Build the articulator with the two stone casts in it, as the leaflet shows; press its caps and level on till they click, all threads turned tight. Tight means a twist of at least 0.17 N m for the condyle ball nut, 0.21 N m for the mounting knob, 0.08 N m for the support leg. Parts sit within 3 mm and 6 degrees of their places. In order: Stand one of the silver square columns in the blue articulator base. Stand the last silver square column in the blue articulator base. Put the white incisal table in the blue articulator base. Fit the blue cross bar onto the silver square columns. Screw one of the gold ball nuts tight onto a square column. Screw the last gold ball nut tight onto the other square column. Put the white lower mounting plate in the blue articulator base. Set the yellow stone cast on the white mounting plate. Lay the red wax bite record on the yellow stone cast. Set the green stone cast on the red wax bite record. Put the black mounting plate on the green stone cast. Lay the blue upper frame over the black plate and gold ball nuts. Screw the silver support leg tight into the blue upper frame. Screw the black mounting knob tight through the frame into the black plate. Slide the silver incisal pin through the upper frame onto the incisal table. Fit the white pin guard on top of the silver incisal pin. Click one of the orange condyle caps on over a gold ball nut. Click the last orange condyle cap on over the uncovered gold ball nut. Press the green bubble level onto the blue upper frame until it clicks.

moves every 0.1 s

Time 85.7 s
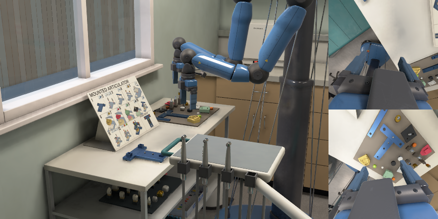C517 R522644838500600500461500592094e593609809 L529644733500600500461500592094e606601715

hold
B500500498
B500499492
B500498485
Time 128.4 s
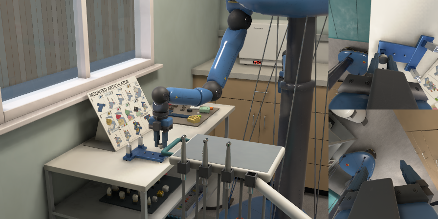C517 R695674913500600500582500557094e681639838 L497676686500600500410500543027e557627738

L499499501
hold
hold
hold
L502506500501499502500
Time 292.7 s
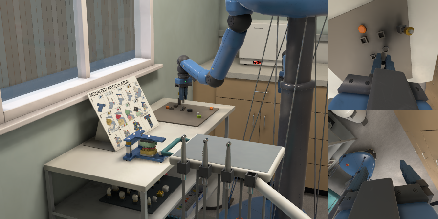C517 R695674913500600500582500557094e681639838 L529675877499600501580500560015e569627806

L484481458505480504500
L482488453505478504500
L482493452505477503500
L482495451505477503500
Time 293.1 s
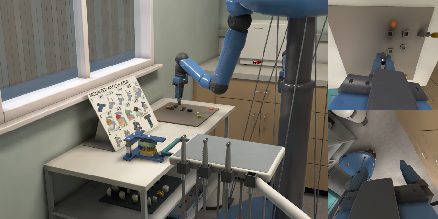C517 R695674913500600500582500557094e681639838 L522667859492599508559498581015e573634791

L481495451505477503500
L481495451504477502500
L482495451503477502500
L482495451503477502500
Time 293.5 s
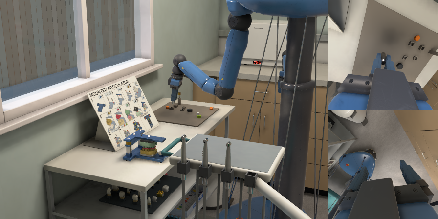C517 R695674913500600500582500557094e682639838 L514665837486598512527492596015e579637779

L482495451503478501500
L482495450502478500500
L481495450502477500500
L482495450502477500500
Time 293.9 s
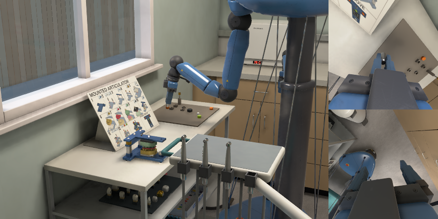C517 R695674913500600500582500557094e682639838 L505662812480597511488487598015e582638773

L482495451502477500500
L482495450501477500500
L482494450501477500500
L482494450501477500500
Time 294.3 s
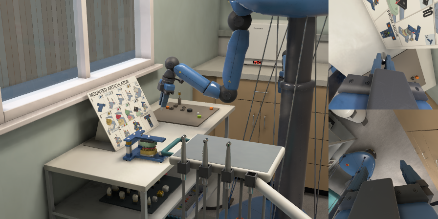C517 R695674913500600500582500557094e682639838 L498660792478597507459484590015e581638771

L482495450501477499500
L482495450501477498500
L482495449502477498500
L483495449502478498500
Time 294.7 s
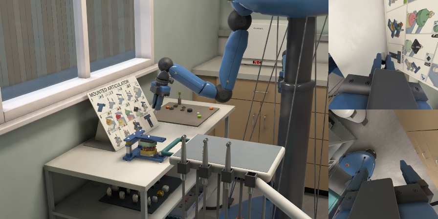C517 R695674913500600500582500557094e682639838 L489658767478598502427483566015e573637768

L483495450502478498500
L483494450502477497500
L483494450502477497500
L483495450502477497500
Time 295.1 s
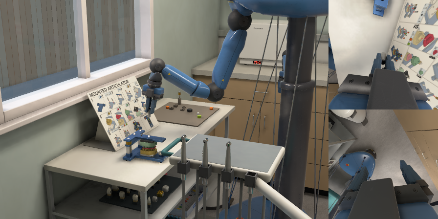C517 R695674913500600500582500557094e682639838 L482656745483598499408484536015e562634761

L484495451502478496500
L484494451502478495500
L484494451502477495500
L484494452502478495500
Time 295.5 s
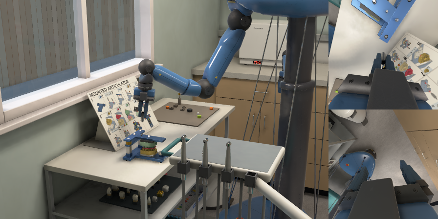C517 R695674913500600500582500557094e682639838 L475654723491600498400491501015e549626751

L485494454502479495500
L488495461502481496500
L490496469501485497500
L493497478500490498500
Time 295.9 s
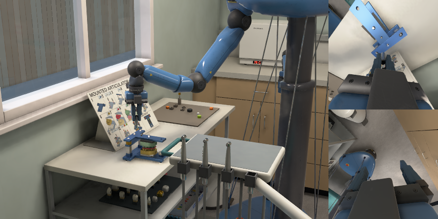C517 R695674913500600500582500557094e681639838 L469652705498600500404498473015e538616741

L496497486500493498500
L497498492500496499500
L498499496
hold
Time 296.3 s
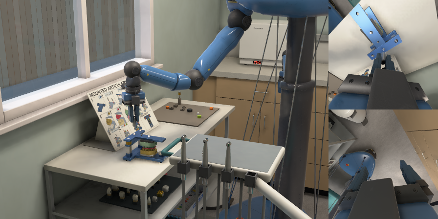C517 R695674913500600500582500557094e682639838 L468651701500600500406500466015e536613738

L500499500500500500500
hold
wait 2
L500507500
L500514499
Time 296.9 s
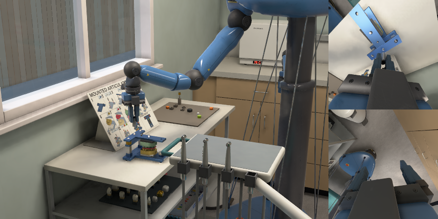C517 R695674913500600500582500557094e681639838 L468652701500600500406500466015e536613738

L501514499
L500511500
L500508500
L500506500
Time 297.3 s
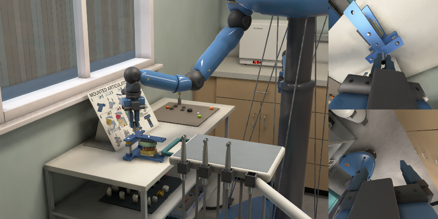C517 R695674913500600500582500557094e681639838 L467658701500600500406500466015e536614738

L501504500
L501504500
L500505500
L500504500
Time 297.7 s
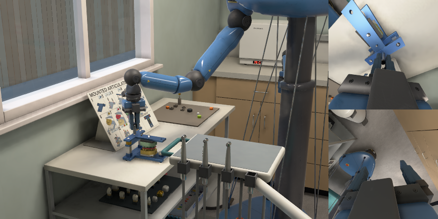C517 R695674913500600500582500557094e681639838 L468660701500600500406500466015e537614738

L500502500
hold
hold
L500501500500522500500
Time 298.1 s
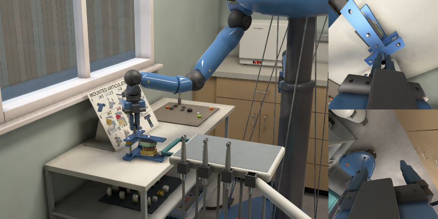C517 R695674913500600500582500557094e681638838 L468660701500600500404500471015e537614738

L500500500500544500500
L500500500500550500500
L500500500500551500500
L500500500500551500500
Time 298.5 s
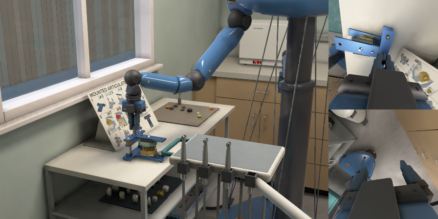C517 R695674913500600500582500557094e681639838 L468661701500600500407500537015e537614738

L500500500500551500500
L500500500500551500500
L500500500500551500500
L501500500500551500500
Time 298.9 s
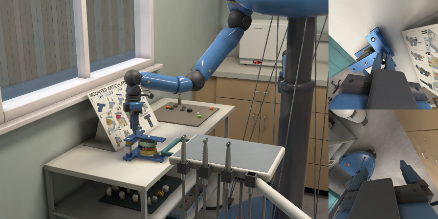C517 R695674913500600500582500557094e681639838 L468661701500600500471500596015e537614738

L501500500500551500500
L500500500500551500500
L500500500500551500500
L500500499500551500500
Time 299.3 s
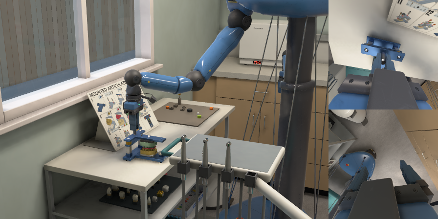C517 R695674913500600500582500557094e681639838 L468661701500600500547500588015e537614738

L500500499500551500500
L500500500500551500500
L500500500500551500500
L500500500500551500500
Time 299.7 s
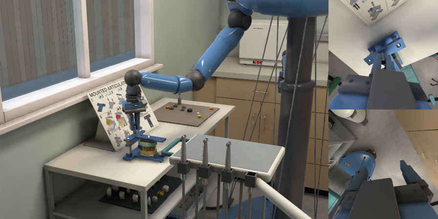C517 R695674913500600500582500557094e681639838 L468661701500600500593500538015e537614738

L500500500500551500500
L500500500500551500500
L499500500500551500500
L499500500500551500500
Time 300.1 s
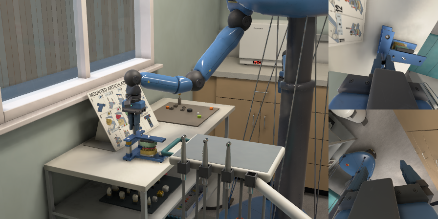C517 R695674913500600500582500557094e681639838 L468661701500600500588500452015e537614738

L500501500500548500510
L500501500500530500500
L500501500500510500500
hold
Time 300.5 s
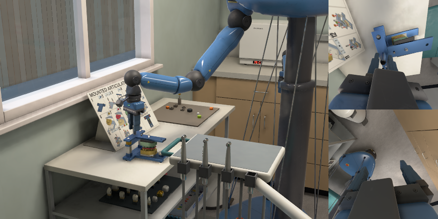C517 R695674913500600500582500557094e681639838 L468661701500600500565500424025e537614738

L500500500500496500500
L500499500500477500500
L500499500500458500500
L500499500500450500500
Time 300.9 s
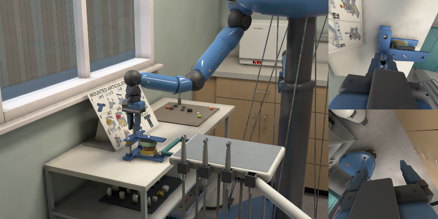C517 R695674913500600500582500557094e681639838 L468661701500600500591500458025e537614738

L500500500500448500500
L500500500500448500500
L501500500500448500500
L501499500500448500500
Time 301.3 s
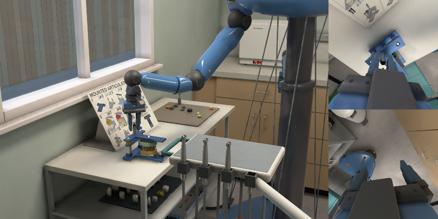C517 R695674913500600500582500557094e681639838 L468661701500600500593500537025e537614738

L500499500500448500500
L500500500500448500500
L500500500500448500500
L500500500500448500500
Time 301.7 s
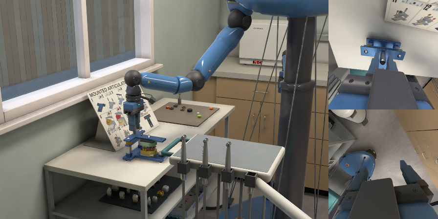C517 R695674913500600500582500557094e681639838 L468661701500600500538500593025e537614738

L500499500500448500500
L500499500500448500500
L500500500500448500500
L500500500500448500500
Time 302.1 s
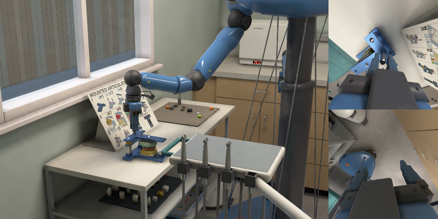C517 R695674913500600500582500557094e681639838 L468661701500600500469500595025e537614738

L500500500500448500500
L500499500500448500500
L500499500500448500500
L500500500500448500500
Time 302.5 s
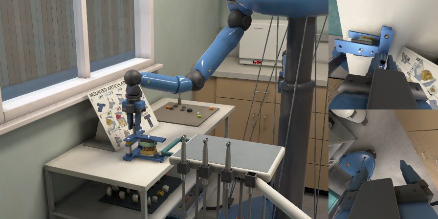C517 R695674913500600500582500557094e681639838 L468661701500600500410500543025e537614738

L500500500500448500500
L500500500500448500500
L501500500500448500500
L501500500500448500500
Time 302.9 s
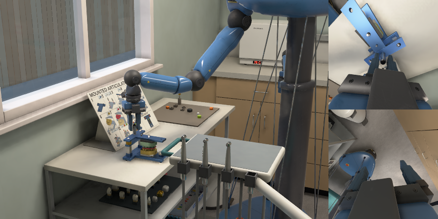C517 R695674913500600500582500557094e681639838 L468661701500600500410500455025e537614738

L500499500500448500500
L500499500500448500500
L500500500500452500500
L500500500500471500500
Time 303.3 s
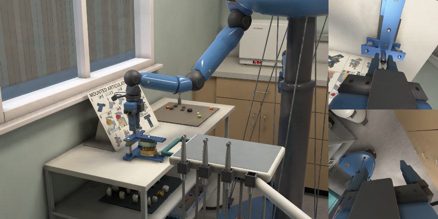C517 R695674913500600500582500557094e681639838 L468661701500600500458500409025e537614738

L500500500500490500500
hold
L500500500500500500475
hold
hold
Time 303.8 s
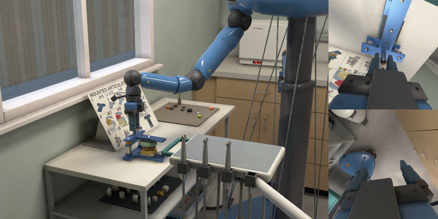C517 R695674913500600500582500557094e681639838 L468661701501600500467501406025e537614738

hold
hold
hold
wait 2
L500500500500523500500
